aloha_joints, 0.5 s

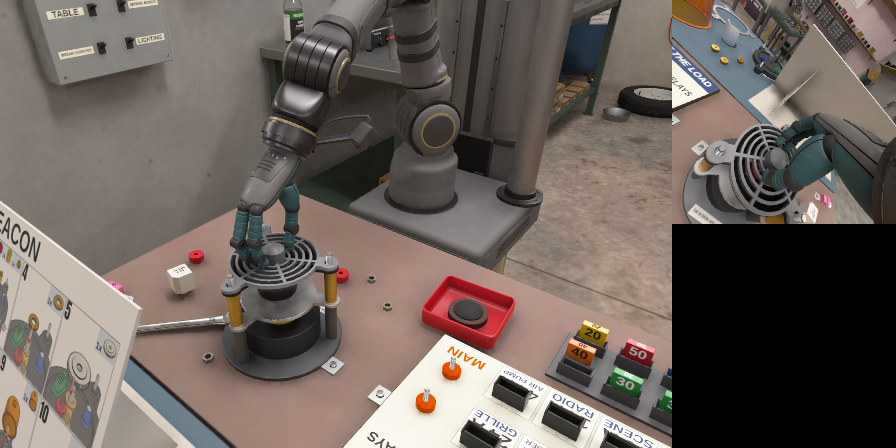R joints 36 9 49 104 -22 35 25, 528 71 142, 0 3 -100, 100 -2 0, 35, tips 13 15 104, 20 62 105, 6 63 105. Torso joints 487. Base. Camera 851 441 470, -65 -55 -52, -64 77 -2
[0.636, 0.164, 0.852, 1.809, -0.376, 0.609, 0.438, 0.44, 0.013, 0.015, 0.104, 0.020, 0.062, 0.105, 0.006, 0.063, 0.105, 0.487, 0.000, 0.000, 0.000]

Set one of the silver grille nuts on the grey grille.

[0.650, 0.143, 0.864, 1.765, -0.328, 0.663, 0.396, 0.46, 0.013, 0.014, 0.105, 0.020, 0.063, 0.105, 0.006, 0.064, 0.105, 0.487, 0.000, 0.000, 0.000]
